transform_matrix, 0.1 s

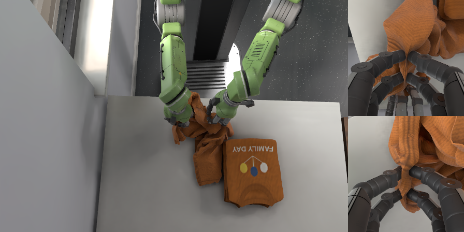R 433 -182 83, 5 7 -100, 39 92 8, 1, tips 18 -7 148, 18 10 148, -18 7 148, -18 -10 148. L 438 -61 123, 13 -26 -96, 99 -2 14, 0, tips 17 9 146, 18 -7 146, -18 -9 147, -18 6 147. Base. Camera 705 -216 1203, -25 1 -97, 5 100 0
right matrix: -0.921 0.386 0.050 0.433 0.389 0.919 0.069 -0.182 -0.020 0.083 -0.996 0.083; gripper: 0.001; thumb: 0.018 -0.007 0.148; index: 0.018 0.010 0.148; middle: -0.018 0.007 0.148; ring: -0.018 -0.010 0.148
left matrix: 0.055 0.990 0.132 0.438 0.967 -0.020 -0.256 -0.061 -0.250 0.141 -0.958 0.123; gripper: 0.000; thumb: 0.017 0.009 0.146; index: 0.018 -0.007 0.146; middle: -0.018 -0.009 0.147; ring: -0.018 0.006 0.147
base: 0.000 0.000 0.000

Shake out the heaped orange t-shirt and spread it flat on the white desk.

right matrix: -0.867 0.494 0.065 0.436 0.498 0.866 0.053 -0.198 -0.030 0.078 -0.996 0.104; gripper: 0.000; thumb: 0.018 0.021 0.132; index: 0.018 -0.027 0.124; middle: -0.018 -0.029 0.124; ring: -0.018 0.027 0.124
left matrix: 0.049 0.989 0.142 0.445 0.973 -0.015 -0.229 -0.066 -0.225 0.150 -0.963 0.139; thumb: 0.019 -0.014 0.133; index: 0.018 0.027 0.125; middle: -0.018 0.027 0.124; ring: -0.018 -0.029 0.124
